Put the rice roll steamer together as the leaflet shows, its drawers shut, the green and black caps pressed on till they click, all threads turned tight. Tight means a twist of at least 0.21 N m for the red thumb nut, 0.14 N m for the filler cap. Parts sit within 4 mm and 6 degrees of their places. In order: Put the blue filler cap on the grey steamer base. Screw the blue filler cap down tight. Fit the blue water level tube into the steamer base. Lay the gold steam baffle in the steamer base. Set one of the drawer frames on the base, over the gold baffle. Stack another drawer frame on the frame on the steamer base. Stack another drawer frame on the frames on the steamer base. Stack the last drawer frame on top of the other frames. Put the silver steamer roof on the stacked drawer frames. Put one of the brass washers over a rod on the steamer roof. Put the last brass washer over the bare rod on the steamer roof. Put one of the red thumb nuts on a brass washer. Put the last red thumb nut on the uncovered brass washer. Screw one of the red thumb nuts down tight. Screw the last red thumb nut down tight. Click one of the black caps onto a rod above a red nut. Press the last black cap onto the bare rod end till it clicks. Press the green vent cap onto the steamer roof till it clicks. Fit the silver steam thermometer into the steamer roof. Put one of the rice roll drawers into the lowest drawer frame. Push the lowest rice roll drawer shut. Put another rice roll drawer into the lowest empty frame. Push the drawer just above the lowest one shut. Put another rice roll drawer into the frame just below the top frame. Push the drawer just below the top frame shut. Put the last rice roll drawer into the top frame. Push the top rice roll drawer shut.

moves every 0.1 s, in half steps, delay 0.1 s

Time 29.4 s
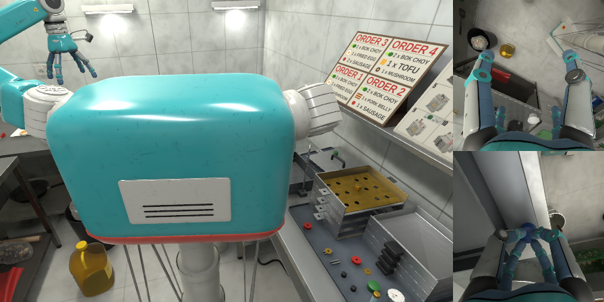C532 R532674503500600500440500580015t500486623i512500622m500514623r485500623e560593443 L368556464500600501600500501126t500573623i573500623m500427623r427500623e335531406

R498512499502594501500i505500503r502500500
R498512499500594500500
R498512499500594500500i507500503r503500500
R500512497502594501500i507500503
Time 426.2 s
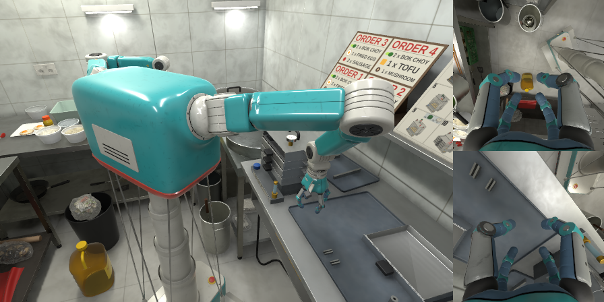C532 R574660409503600500480500598058t500464623i536500623m500536623r464500623e564552364 L422621552500600500592500462040t500526623i526500623m500473623r473500623e349566551

R593522409499498502500
R593522409
R592524410
R591524412499498502500
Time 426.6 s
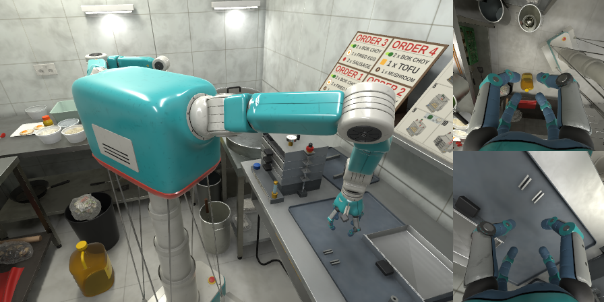C532 R595666389501600500479500598058t500464623i536500623m500536623r464500623e564554361 L422621553500600500592500462040t500526623i526500623m500473623r473500623e349566551

R585520418
R576520426
R562520440
R544522454
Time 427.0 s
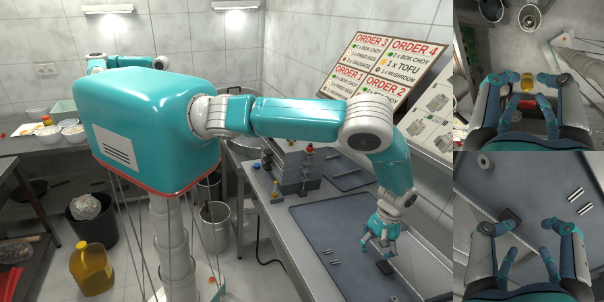C532 R610670375500600500479500598058t500464623i536500623m500536623r464500623e566560364 L422621553500600500592500462040t500526623i526500623m500473623r473500623e349566551

R527524471500500500500
R513518485
R505508494
hold
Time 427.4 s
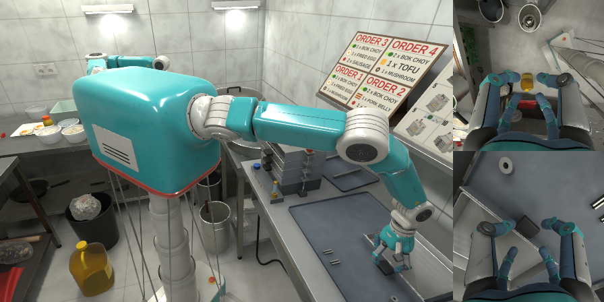C532 R616675370500600501479499598058t500464623i536500623m500536623r464500623e568568366 L422622553500600500592500462040t500526623i526500623m500473623r473500623e349566551

hold
R500514500499498502500
R502530501
R500538500499500502500
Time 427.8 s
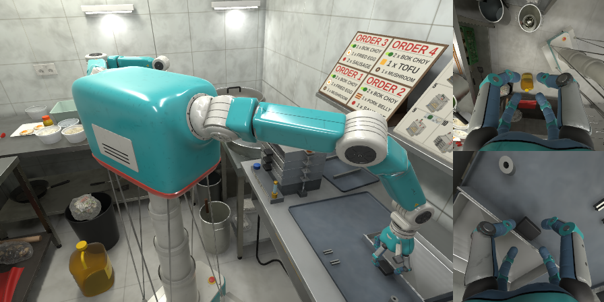C532 R616677370499600500478500597058t500464623i536500623m500536623r464500623e568569367 L422621552500600500592500462040t500526623i526500623m500473623r473500623e349566551

R498534499
R498520499
hold
hold
